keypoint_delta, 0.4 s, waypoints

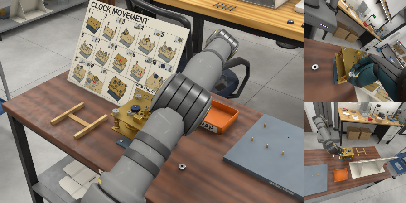R 61 583 786, 1 100 1, -100 1 -3, 11, tips 13 27 104, 20 50 105, 6 51 105. Base. Camera 702, 0 57 82, 100 1 0

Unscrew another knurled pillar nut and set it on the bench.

R501501501503499502494499495t500499500i500501500m500501500
